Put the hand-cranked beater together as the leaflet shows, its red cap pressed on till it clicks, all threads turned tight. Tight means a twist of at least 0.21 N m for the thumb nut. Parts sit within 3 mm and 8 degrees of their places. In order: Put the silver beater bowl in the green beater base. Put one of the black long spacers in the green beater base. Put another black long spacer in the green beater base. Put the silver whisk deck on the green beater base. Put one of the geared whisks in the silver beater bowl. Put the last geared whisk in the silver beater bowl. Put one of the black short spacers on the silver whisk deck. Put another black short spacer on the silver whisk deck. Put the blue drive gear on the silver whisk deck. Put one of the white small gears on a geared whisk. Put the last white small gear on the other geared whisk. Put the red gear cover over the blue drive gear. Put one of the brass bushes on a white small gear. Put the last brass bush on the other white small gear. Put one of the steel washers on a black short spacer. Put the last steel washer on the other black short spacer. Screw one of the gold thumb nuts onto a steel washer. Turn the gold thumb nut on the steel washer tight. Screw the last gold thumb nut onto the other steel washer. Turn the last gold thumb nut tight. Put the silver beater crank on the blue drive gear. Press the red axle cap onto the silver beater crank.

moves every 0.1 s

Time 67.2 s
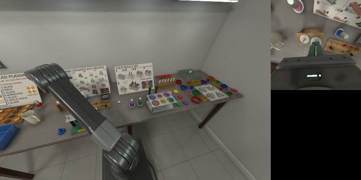C541 R346632389500600500580500560004e414551330

R501466500
R501466500
R503466497
R512467489500502500500
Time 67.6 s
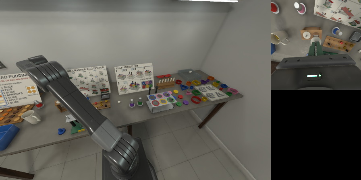C541 R346618389500600500580500560004e416548328

R523469480500505500500
R533479471500507500500
R539491466500507500500
R542498464500508500500
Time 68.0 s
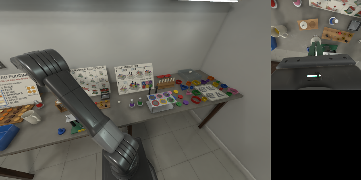C541 R359609378500600500585500552004e429533319

R542499464500508500500
R542499463499508499500
R542499463499508499500
R542499463500508500500
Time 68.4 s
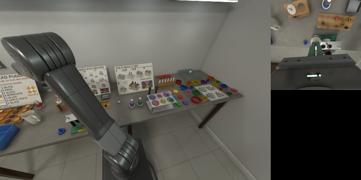C541 R377609363500600500591500541004e446521308

R542499464500508500500
R539504466500507500500
R534510470499506499500
R523513481499504499500
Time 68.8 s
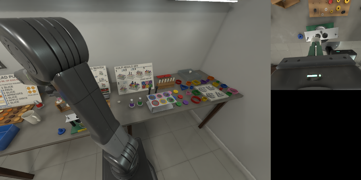C541 R393612349500600500595500531004e461514299

R511513492500502500500
R503508498500501500500
R501503499
hold
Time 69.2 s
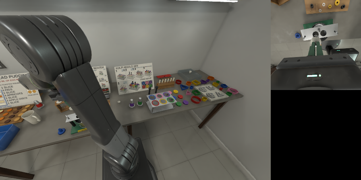C541 R396615347500600500596500529004e462514298

hold
R501505501
R500511501
R500515501
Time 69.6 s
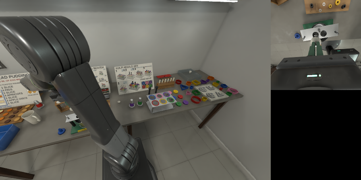C541 R396618347500600500596500529004e461514298

R501514500
R501508500
hold
hold
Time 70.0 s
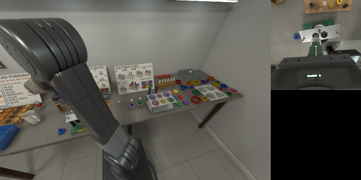C541 R396622347500600500596500529004e459515299

R501506500
R501515500
R501523500
R501527500
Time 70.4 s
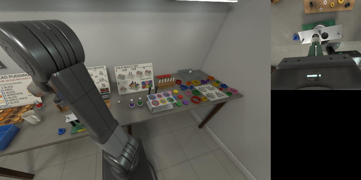C541 R396628347500600500596500529004e456516301

R501528500
R502525500
R501518500
R501511499
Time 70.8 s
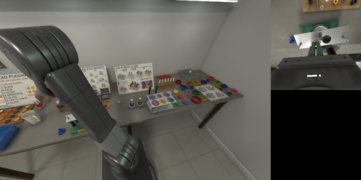C541 R396638347500600500596500529004e449518304

R501505499
hold
hold
R501499500500500500516
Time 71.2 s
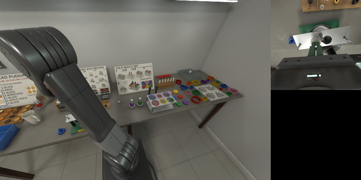C541 R396640347500600500596500529004e449518304

hold
hold
hold
R501495500
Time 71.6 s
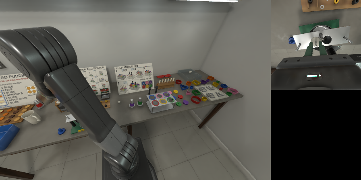C541 R396640347500600500596500529020e449518304

R501488500
R494480504
R483472511
R470475519
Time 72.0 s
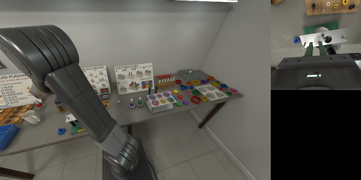C541 R392632349500600500596500529020e450518303

R460487525
R454497528
R453500529
R454499529
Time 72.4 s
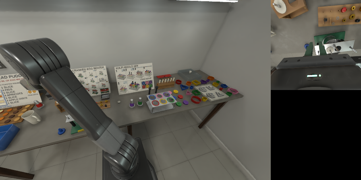C541 R370629362501600500596499529020e437525311

R454499529
R454499528
R454500528
R455500528
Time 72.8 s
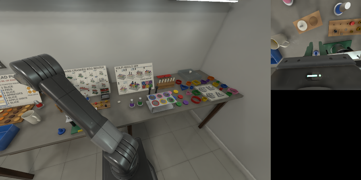C541 R349629374501600500596499529020e421539319

R456500527
R464500521
R476502514
R488501507
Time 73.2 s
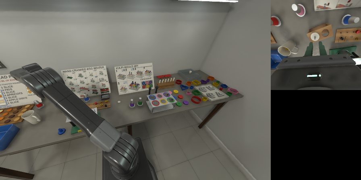C541 R336630382501600500596499529020e409555326

hold
R500498500
hold
hold
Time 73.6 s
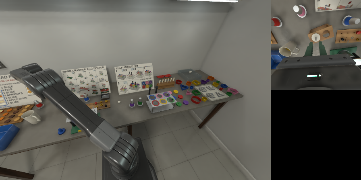C541 R335630383500600500596500529020e408556327

R501506500
R502512500
R502519499
R501521499
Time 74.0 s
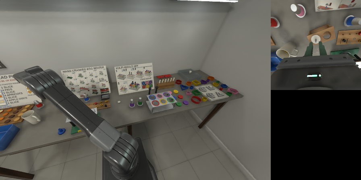C541 R335636383500600500596500529020e407557327

R501519499
R501513500
R502508499
R502504499
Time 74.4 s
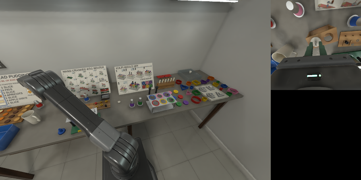C541 R335642383500600500596500529020e406559328

R501501499
hold
R501499500500500500480
hold
hold
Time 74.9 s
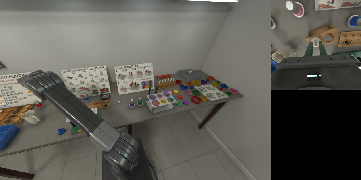C541 R335642383500600500596500529020e406560328

hold
hold
hold
hold
hold
